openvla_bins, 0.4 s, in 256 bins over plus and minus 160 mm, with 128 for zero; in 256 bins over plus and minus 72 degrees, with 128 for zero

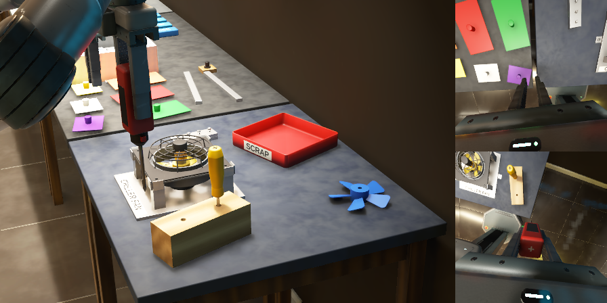R -145 -72 1157, 4 91 42, 48 35 -81, 42. L -347 -188 1916, 4 91 42, 43 36 -83, 22. Base. Camera 777, -3 -91 -42

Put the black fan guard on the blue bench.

129 129 127 128 128 128 62 129 128 127 128 128 128 45 143 53 120
